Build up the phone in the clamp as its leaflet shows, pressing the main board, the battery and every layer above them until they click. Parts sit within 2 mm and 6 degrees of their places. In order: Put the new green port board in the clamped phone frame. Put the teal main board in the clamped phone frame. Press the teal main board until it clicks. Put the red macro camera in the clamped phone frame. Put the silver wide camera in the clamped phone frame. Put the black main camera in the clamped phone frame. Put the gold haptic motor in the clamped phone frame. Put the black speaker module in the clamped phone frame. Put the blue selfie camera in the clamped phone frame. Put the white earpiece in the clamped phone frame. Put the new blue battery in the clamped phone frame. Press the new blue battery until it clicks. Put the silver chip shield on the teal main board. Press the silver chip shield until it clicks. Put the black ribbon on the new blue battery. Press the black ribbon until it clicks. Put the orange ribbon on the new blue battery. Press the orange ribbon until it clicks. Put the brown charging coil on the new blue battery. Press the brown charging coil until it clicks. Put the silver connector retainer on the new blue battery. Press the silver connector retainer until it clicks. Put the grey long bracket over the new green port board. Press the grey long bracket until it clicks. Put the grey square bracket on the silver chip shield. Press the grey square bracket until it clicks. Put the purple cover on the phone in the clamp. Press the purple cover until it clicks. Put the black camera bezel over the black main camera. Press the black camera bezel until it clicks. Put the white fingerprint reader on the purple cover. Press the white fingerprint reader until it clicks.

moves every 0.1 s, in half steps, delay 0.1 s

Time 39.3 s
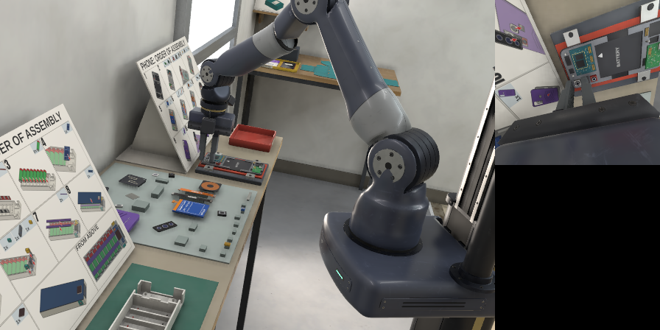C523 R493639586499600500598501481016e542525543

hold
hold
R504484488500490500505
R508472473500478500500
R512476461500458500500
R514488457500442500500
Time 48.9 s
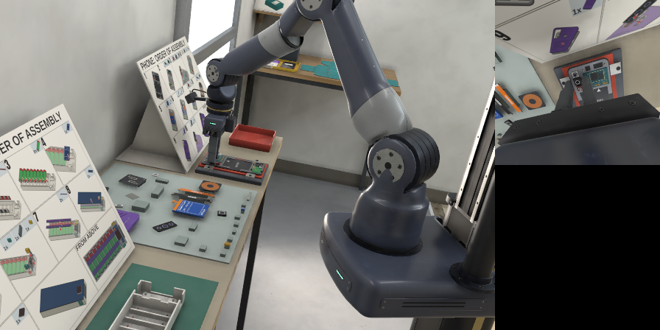C523 R496639585499600499520501598019e544523542

R506468462
R509474431
R513490405
R513498395
R513498390
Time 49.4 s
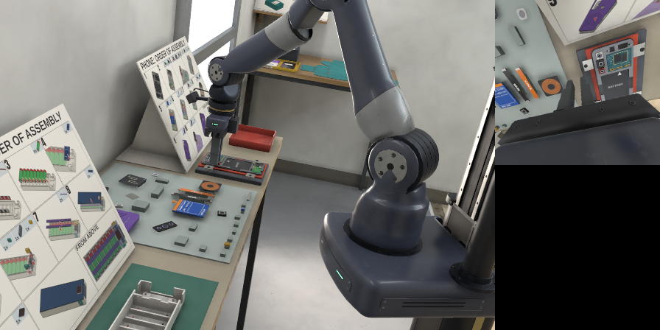C523 R498634566499600500520500598014e548515531

R514500392
R513500395
R514500392
R515498393
R515498393
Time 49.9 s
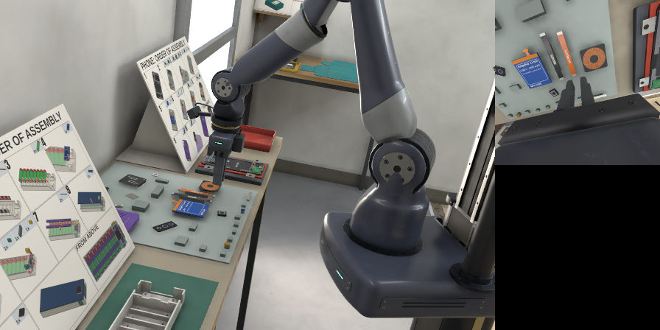C523 R502634536500600500520500598014e551509516

R512500396
R511500394
R513500395
R513500395
R512500396
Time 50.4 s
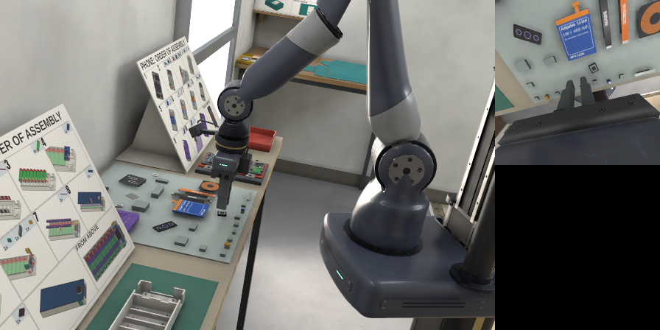C523 R505634507500600500520500598014e554506503

R511506401
R510512414
R506524445
R502532477
R500524493
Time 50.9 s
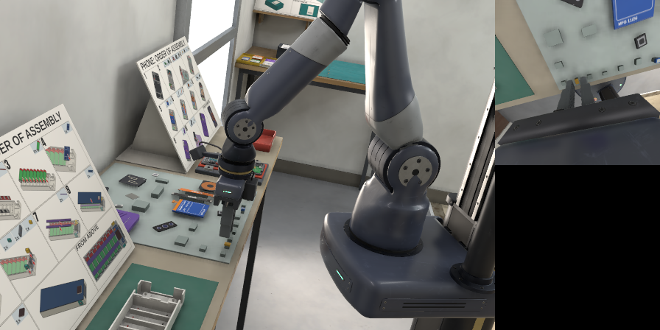C523 R507639489500600500520500598014e551508495

hold
hold
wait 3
R499500503
hold
hold
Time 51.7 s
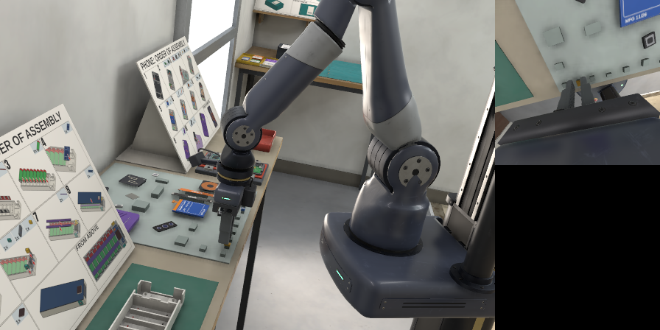C523 R507640489500600500520500598014e550508495

hold
R501506502
R501514502
hold
hold
hold
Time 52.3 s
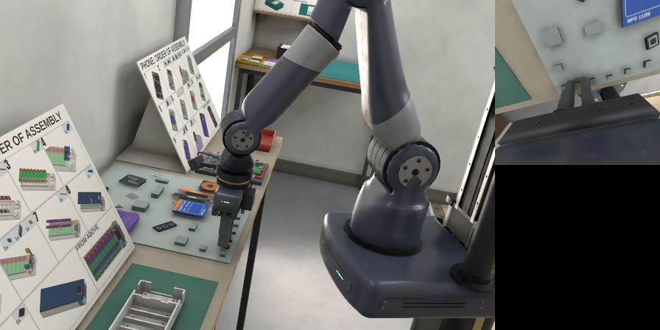C523 R507642489500600500520500598014e548509495

R501500502500500500496
hold
R500500500500500500496
R500500500500500500497
hold
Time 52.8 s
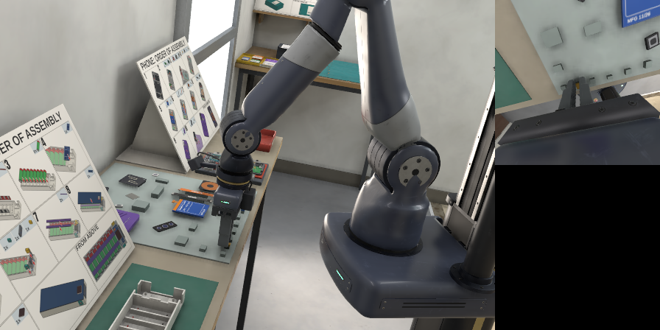C523 R507642489500600500520500598008e548509495

R501498502
hold
R501500502500500500497
hold
hold
hold
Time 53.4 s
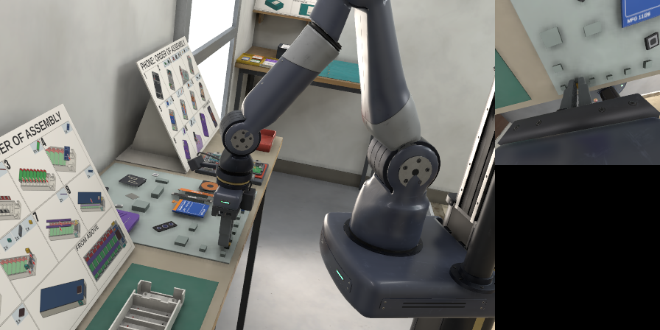C523 R507642489500600500520500598007e548509495

R502474506
R504454517
R509458549
R514476582
R518488599
R519496600
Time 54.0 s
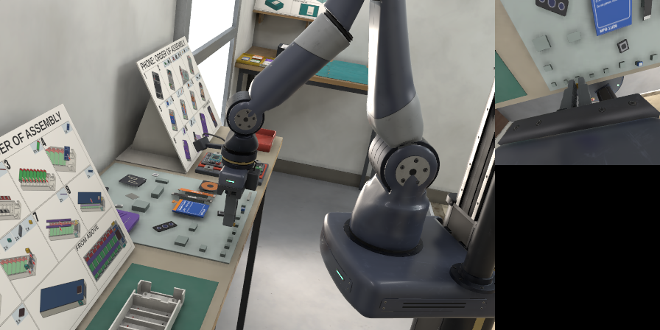C523 R509634502500600499520501598007e557505502

R519500603
R518500601
R518500601
R517500604
R518500601
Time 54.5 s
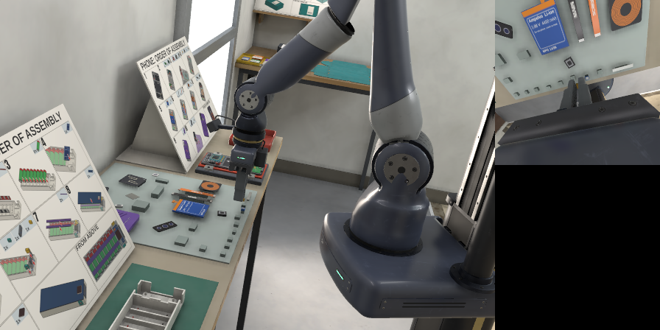C523 R514634529499600499520501598007e559505514

R518500601
R519502603
R517500604
R517500604
R517500604
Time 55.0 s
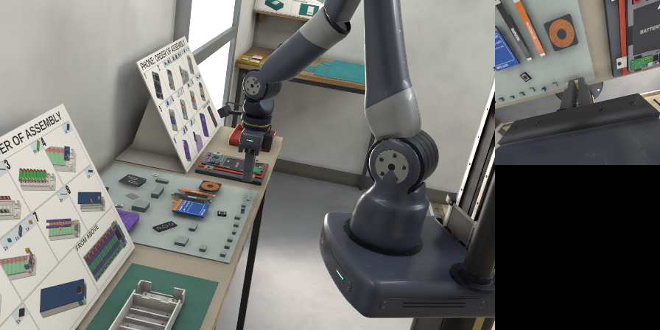C523 R519634557499600499520501598007e559508526

R518502601
R518502601
R516502595
R514506585
R511516555
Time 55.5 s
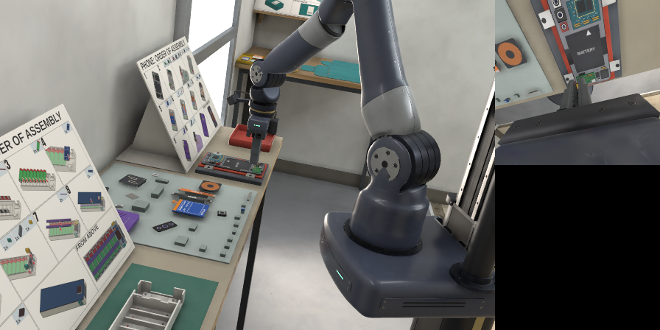C523 R524634584499600499520501598007e559514540

R506524530
R502516511
R499504503
hold
hold
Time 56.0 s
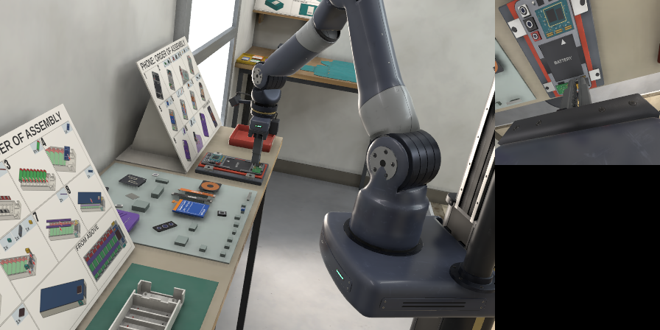C523 R525638590499600500520501598007e558516544

hold
hold
R501500497
R502500496
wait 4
R499502498
R499506498
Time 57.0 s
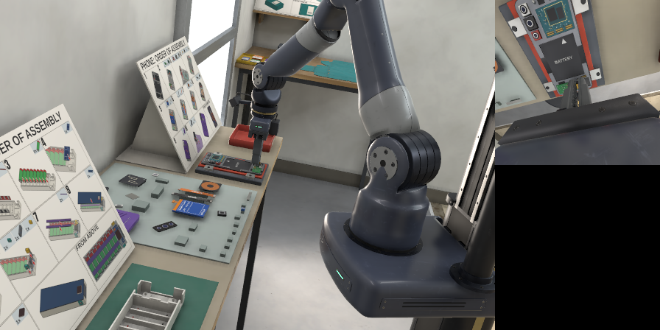C523 R525638589499600500520501598007e558516544

R500510500
R502508499
R502506499
hold
R500500500
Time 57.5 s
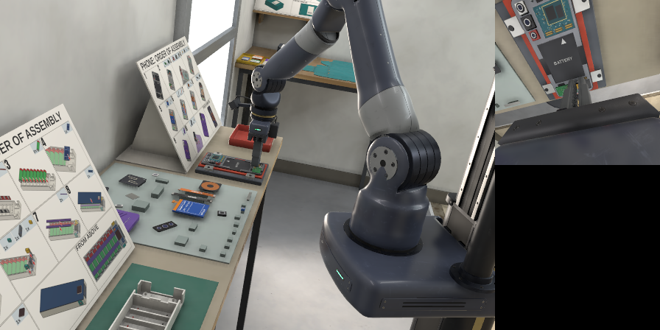C523 R525640589499600500520501598007e558517545

hold
hold
R500500500500500500506
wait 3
R500496500
R500490500
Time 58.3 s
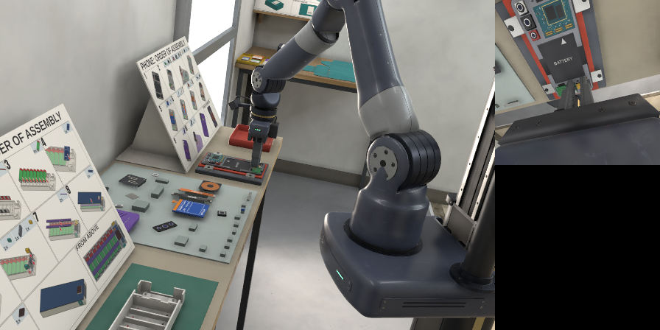C523 R525640589500600499520501598013e558517544

R502488499
hold
R501498497
hold
hold
R497484485500506500514
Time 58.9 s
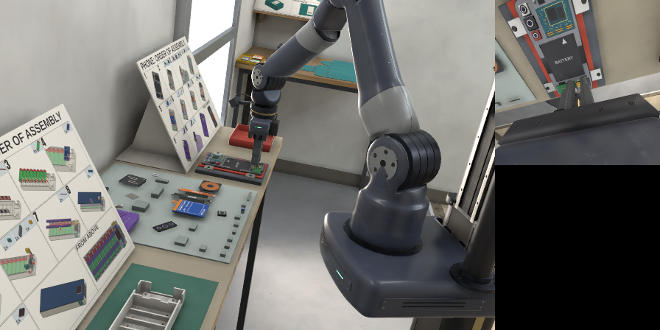C523 R525638589500600500520501598013e558516544

R492470467500514500500
R483474439502530499500
R476490415500546500500
R471498404500554500500
R473498402500556500500
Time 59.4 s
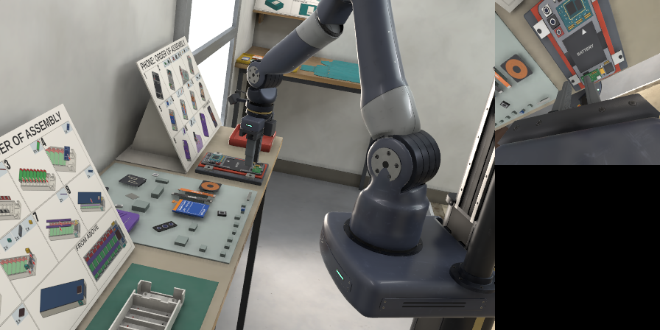C523 R519634572500600500550500587027e558511532

R472500401498558501500
R473500402498556501500
R471500404498556501500
R473500402498558501500
R473500402498558501500
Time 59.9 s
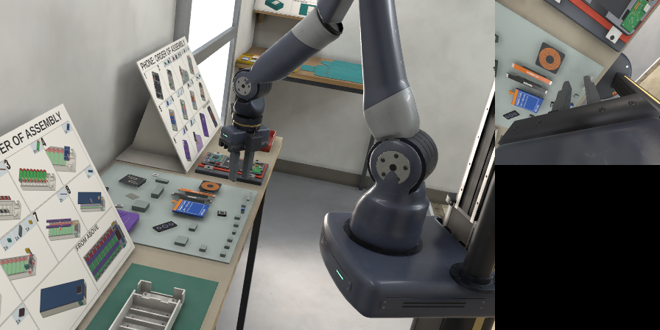C523 R512634545500600500587500549027e556507520

R473500402498556501500
R474506411498552501500
R477514424498546501500
R485524452498532501500
R493530478498518501500
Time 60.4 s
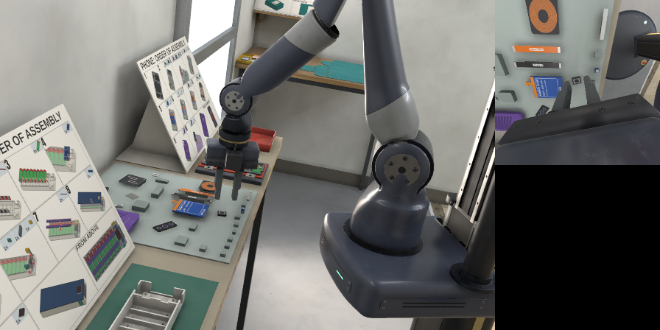C523 R505637524500600500600500507027e551508511

R498520494498508501500
R500506500
hold
hold
hold
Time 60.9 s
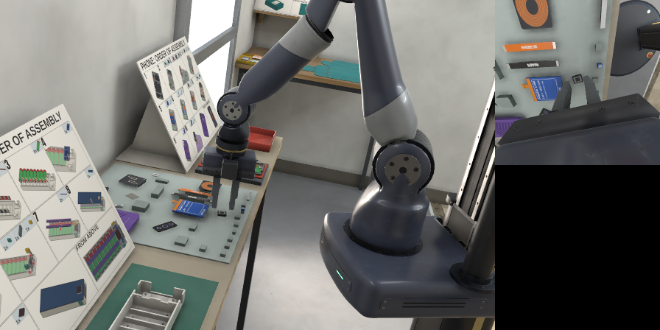C523 R505640523499600500600501504027e549509511

hold
R501500502
hold
R501500502
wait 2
R500506500
R500514500
R500518500
R503516501
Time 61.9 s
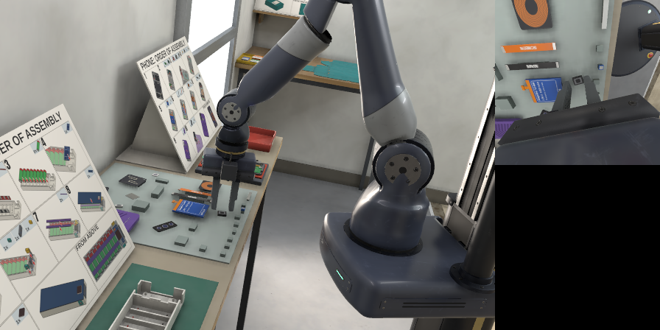C523 R505642523499600500600501504027e547510512

R503510501
hold
hold
hold
R500500500500500500495
hold
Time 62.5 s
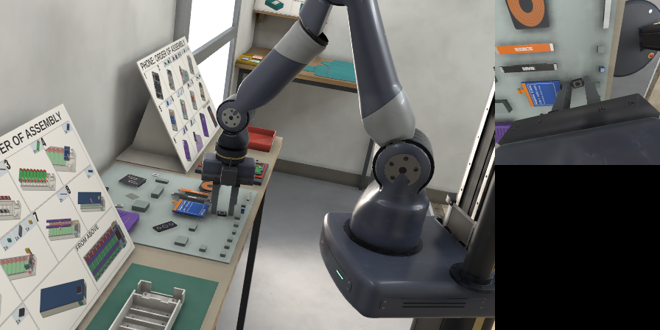C523 R505644523499600500600501504027e546511513

hold
R501498502500500500495
hold
R500498500500500500495
hold
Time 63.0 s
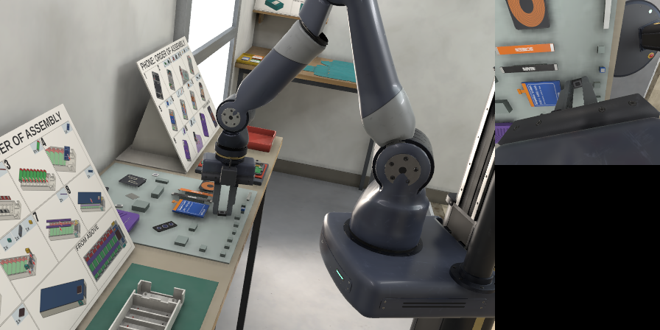C523 R505644523499600500600501504019e546511513

hold
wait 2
R503474505500502500500
R507448514500504500500
R517450547500506500500
R526470579500508500500
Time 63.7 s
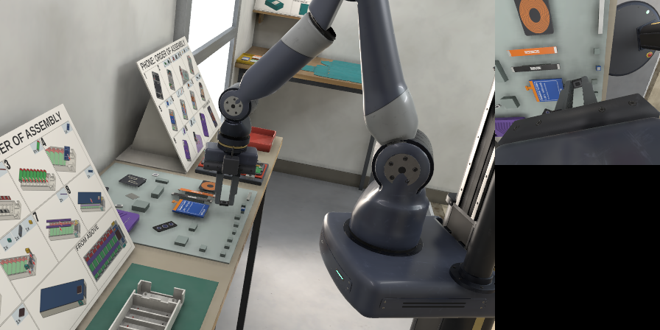C523 R507636528499600500600501501019e553507513

R532486597500510500500
R533494603502510499500
R534500605502508499500
R534500605502508499500
R535500606502510499500
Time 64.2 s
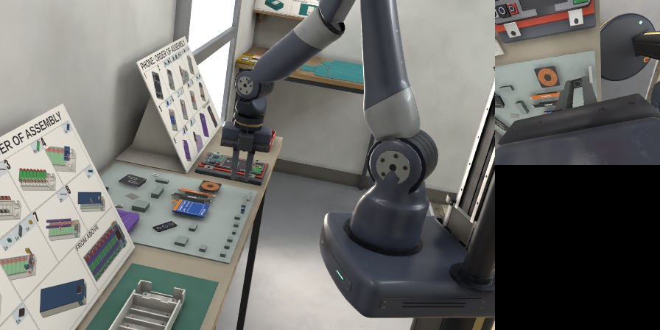C523 R515634555499600499600501493019e558508524

R534500607502510499500
R534502607502510499500
R533502603502510499500
R531502597502508499500
R529506586502508499500
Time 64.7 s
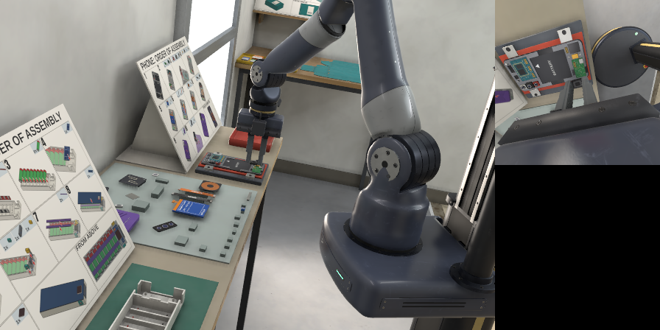C523 R525634583499600499599501484019e560513538

R521516563
R511524534501504502500
R503518512
hold
hold
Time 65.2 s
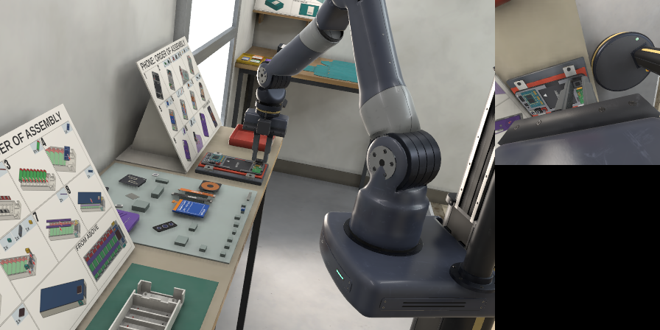C523 R528638593499600500598501480019e560516545

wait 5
R501500497
R501502497
R499506498
R500510500
R500508500
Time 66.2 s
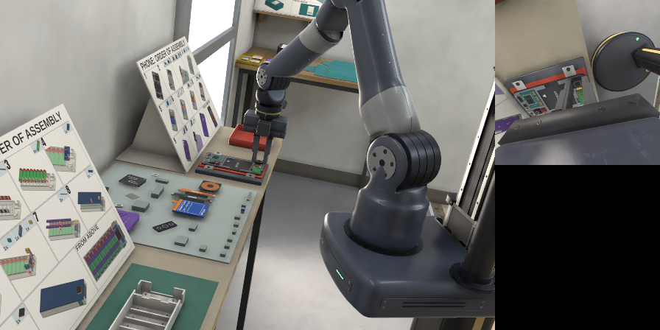C523 R527640593499600500598501480019e559517546

R502506499
hold
hold
R499502498499500498510
R499502498499500498505
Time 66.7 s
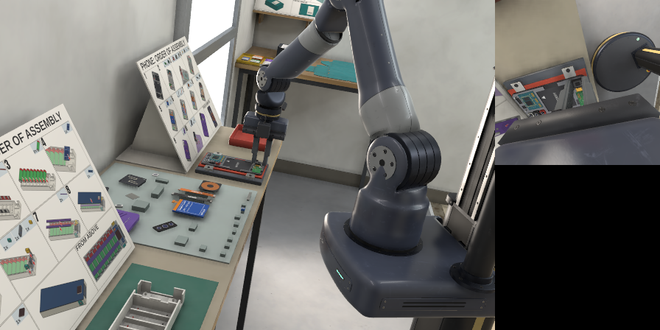C523 R528640593499600500598501480024e559517546

hold
R502496499
R503492498
R502492499
hold
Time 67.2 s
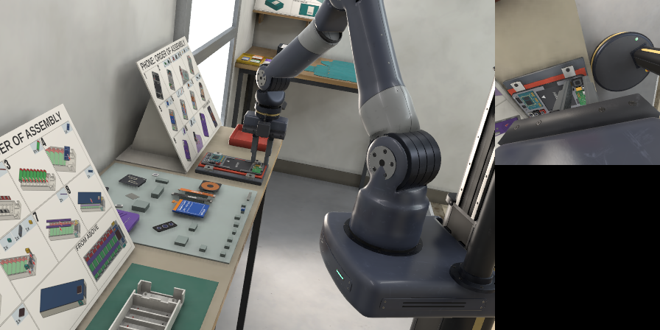C523 R528639592499600499598501480024e559517546

hold
hold
R498482487501500502491
R495466472
R491472443
R487488417
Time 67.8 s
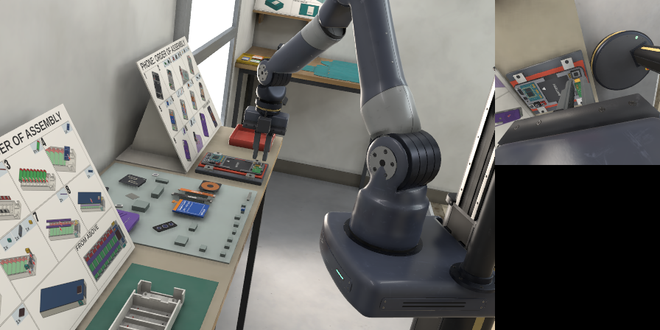C523 R526634586499600500598501480015e561513540

R485496402
R483498400
R486500404
R486500404
R484500405
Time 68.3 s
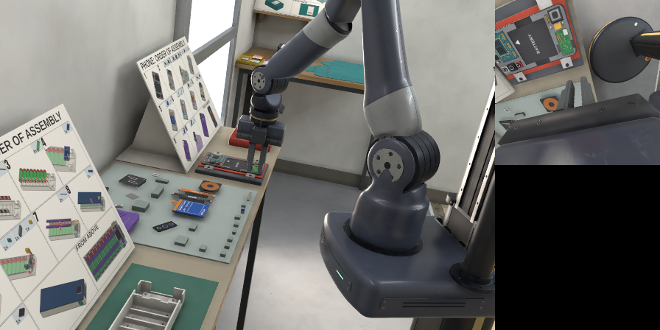C523 R522634560499600501598501480015e561507526

R484500405499500498500
R485500402
R485502402
R487506412
R488514428
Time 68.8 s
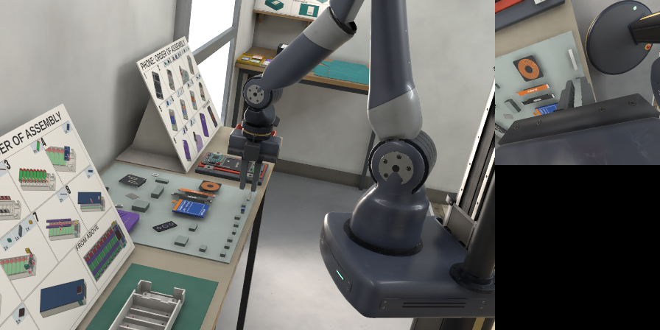C523 R518635534500600501598500480015e560505514

R490524453
R497530481
R499520496
R500506500
hold
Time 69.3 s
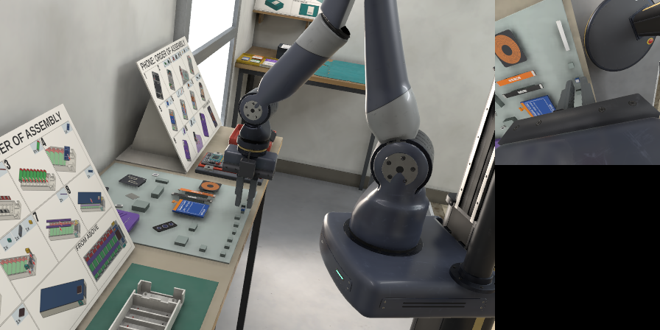C523 R517640528500600500598500480015e555507513

hold
hold
hold
R501500502
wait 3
R500508500
R500514500
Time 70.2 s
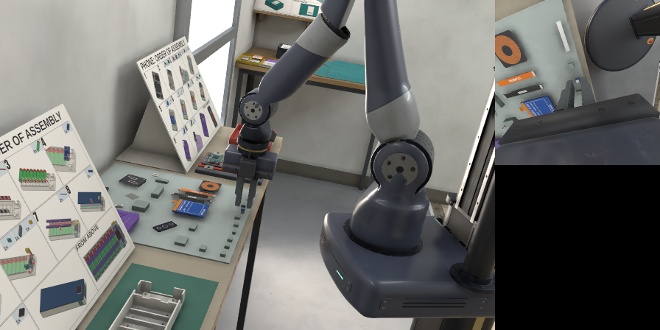C523 R517641528500600500598500480015e554507514

R500510500
hold
hold
R501500502500498500495
hold
R500500500500500500497
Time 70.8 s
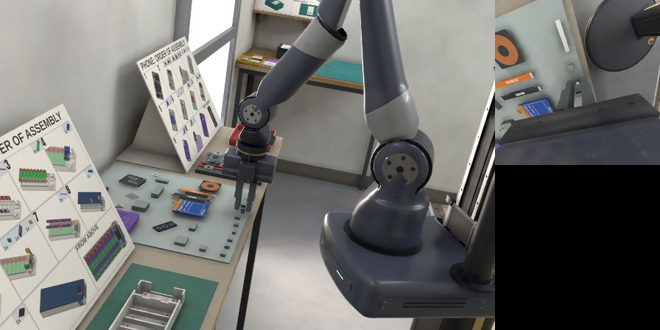C523 R517642528500600500598500481010e553508514

R500500500500500500497
hold
hold
hold
R502500499500500500497
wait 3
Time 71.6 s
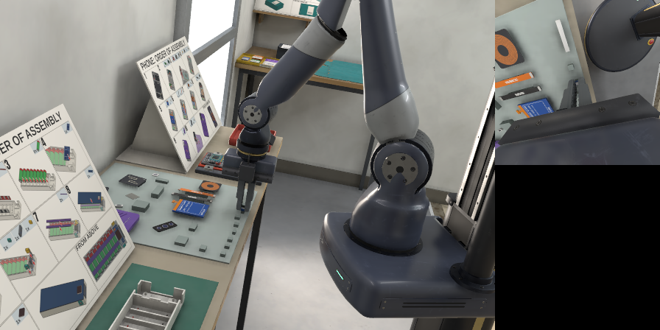C523 R517642528500600500598500481007e553508514

R497476507
R495454518
R484458547
R472476577
R464490594
R464498597
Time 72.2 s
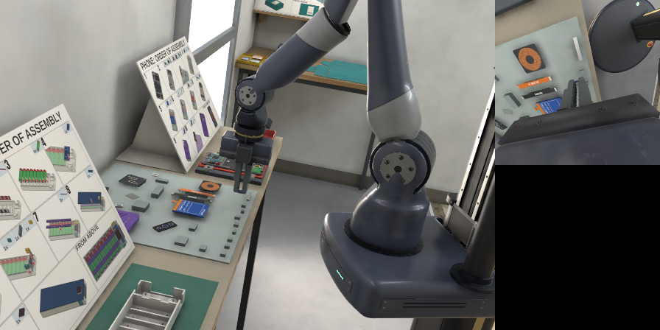C523 R512634540500600500598500481007e556507519

R464500597
R465498596
R465498596
R464500597
R463500595
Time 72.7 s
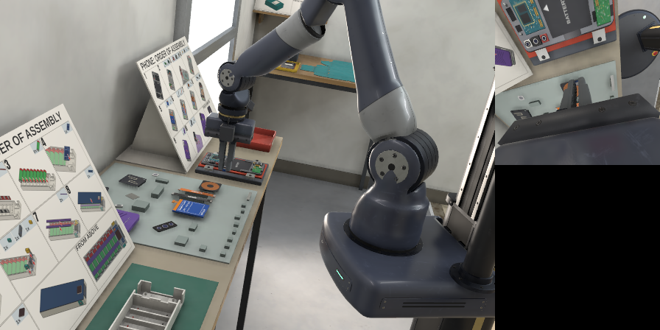C523 R502634567500600499598500481007e549515532

R464500597
R468502589
R472506579
R481516551
R491524526
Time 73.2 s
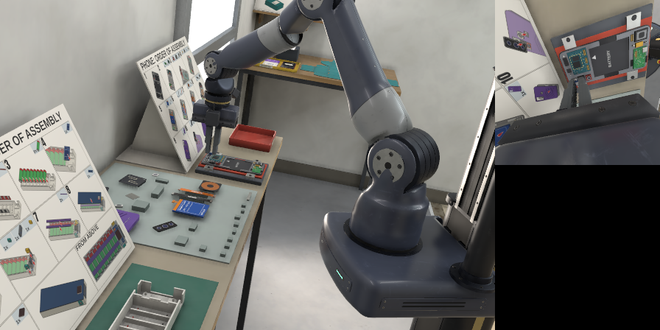C523 R494635591500600499598500481007e543526545

R496516508501502502500
hold
hold
R502498499
hold
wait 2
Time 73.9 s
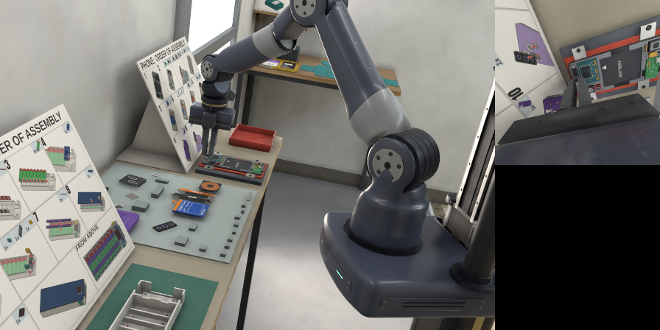C523 R493638593499600500598501480007e542527546

R502498496
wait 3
R500500500
R501502502
R502506499
R502508499
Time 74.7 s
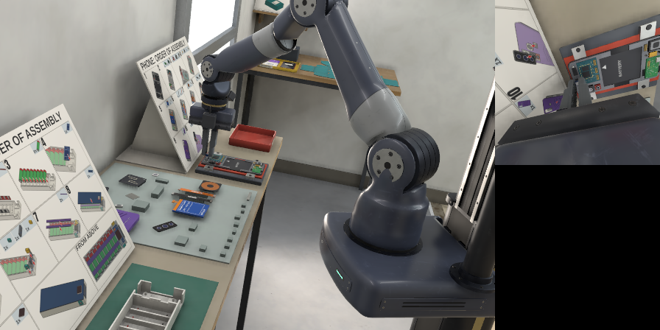C523 R493639592499600500598501480007e542527546

R502508499
R500506500
R502504499
hold
hold
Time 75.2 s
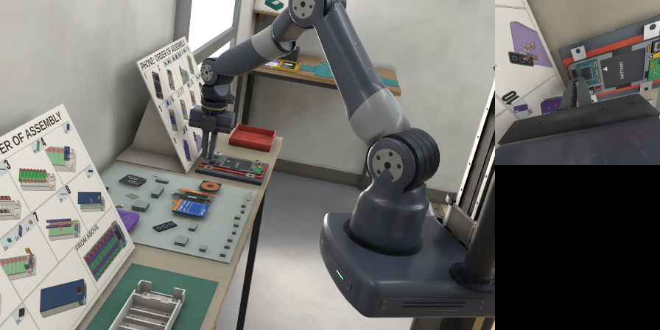C523 R493640592499600500598501480007e541528547

R502500499500500500505
hold
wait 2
R502496499
R502490499
R500488500
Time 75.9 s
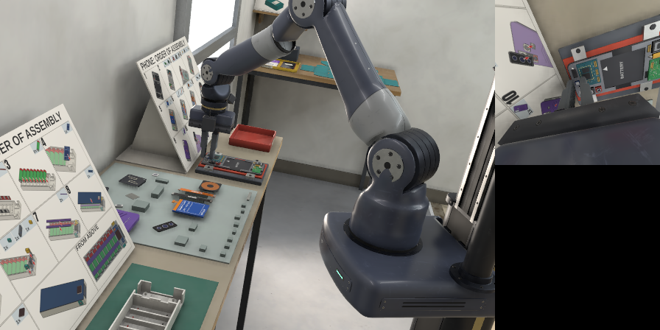C523 R493640592499600500598500480012e541528546

R500492500
hold
hold
R498484482500494500503
R492472462500484500500
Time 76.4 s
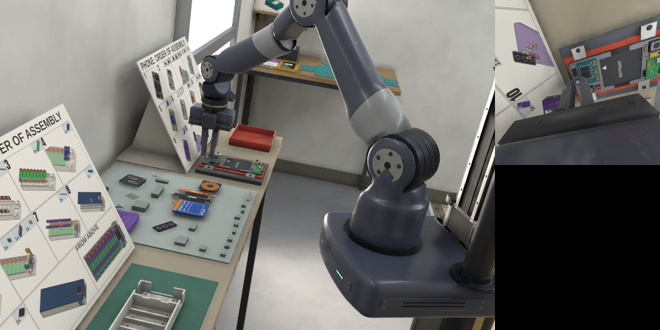C523 R492638591499600500598500482013e542526545

R485476435500466500500
R481486414500448500500
R478494404500440500500
R477498405500440500500
R475500406500440500500
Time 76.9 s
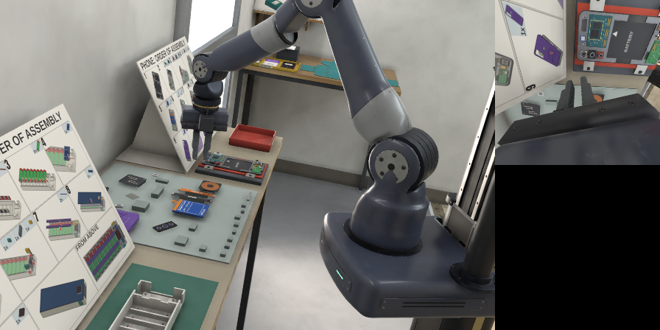C523 R487634569500600500596500528015e541520533

R472498405500440500500
R466498407500440500500
R459500414498440501500
R449500416498440501500
R440498422500442500500
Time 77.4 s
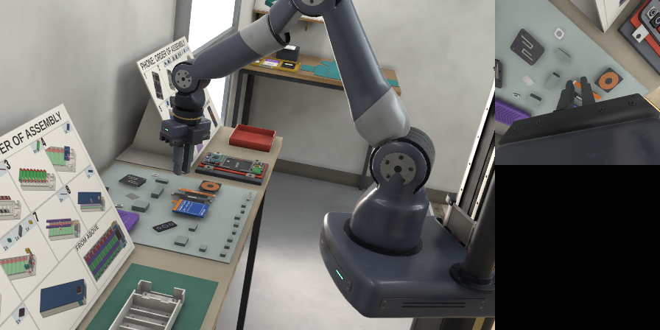C523 R476634545499600500565500576015e536519521

R436498427500440500500
R431500430497438499500
R431500433498440501500
R431504433500442500500
R437514439500446500500
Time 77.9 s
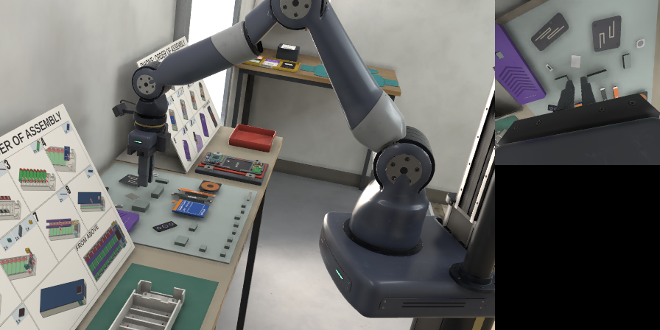C523 R457635525500600500514500599015e525526513

R448526448498452501500
R469532468498464501500
R488532489500480500500
R497520499
hold
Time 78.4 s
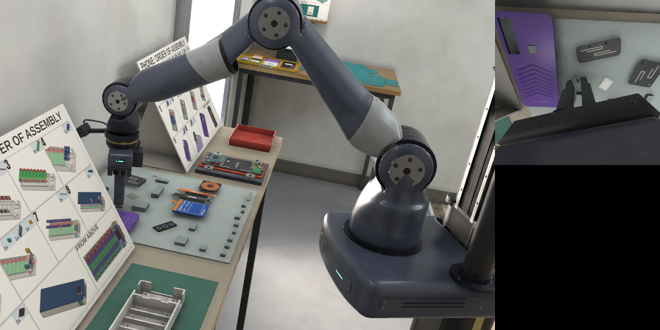C523 R449642518501600499486501599015e518534509

hold
R503498501
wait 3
R504498502
hold
hold
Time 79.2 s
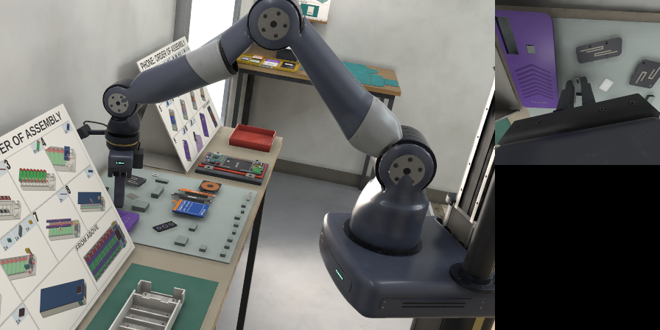C523 R449642518500600499486501599015e518534510

hold
R500506500
R501512502
R503510501
hold
hold
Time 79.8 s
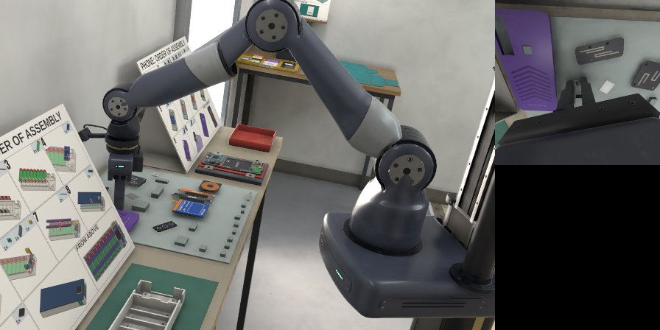C523 R449644518500600499486501599015e517535510

hold
R500498500498500501495
hold
R503498501
R503498501500500500497
hold
